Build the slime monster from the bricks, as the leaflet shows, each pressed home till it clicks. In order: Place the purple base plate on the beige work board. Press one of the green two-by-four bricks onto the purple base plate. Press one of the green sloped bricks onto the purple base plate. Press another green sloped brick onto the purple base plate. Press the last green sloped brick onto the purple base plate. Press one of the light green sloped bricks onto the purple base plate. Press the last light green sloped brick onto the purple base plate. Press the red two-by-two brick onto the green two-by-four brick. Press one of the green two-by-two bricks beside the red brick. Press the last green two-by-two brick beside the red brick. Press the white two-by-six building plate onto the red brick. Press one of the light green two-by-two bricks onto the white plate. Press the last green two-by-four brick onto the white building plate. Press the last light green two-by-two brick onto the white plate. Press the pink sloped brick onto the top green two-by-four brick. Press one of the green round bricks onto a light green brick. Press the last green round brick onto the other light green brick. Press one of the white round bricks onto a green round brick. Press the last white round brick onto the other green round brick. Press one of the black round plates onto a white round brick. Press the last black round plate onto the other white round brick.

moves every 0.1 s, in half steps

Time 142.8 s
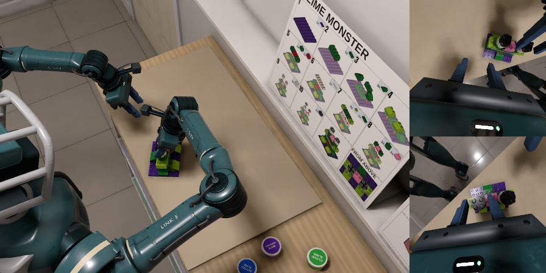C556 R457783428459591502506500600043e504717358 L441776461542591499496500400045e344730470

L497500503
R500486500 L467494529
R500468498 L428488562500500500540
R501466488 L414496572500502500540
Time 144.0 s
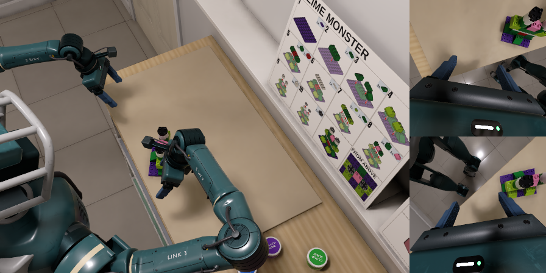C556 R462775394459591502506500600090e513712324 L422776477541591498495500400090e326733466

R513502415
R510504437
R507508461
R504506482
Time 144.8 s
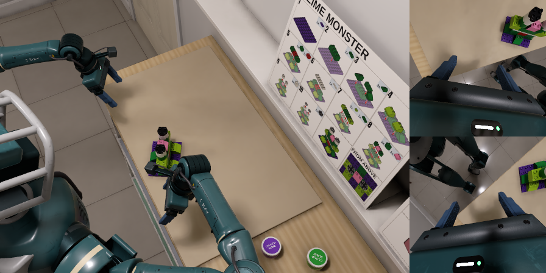C556 R464776379459591502505501600090e513716308 L422776477541591498495500400090e326733466

hold
hold
hold
hold
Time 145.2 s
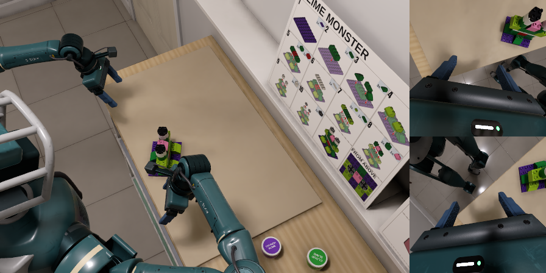C556 R464776379459591502505501600090e513716308 L422776477541591498495500400090e326733466

done
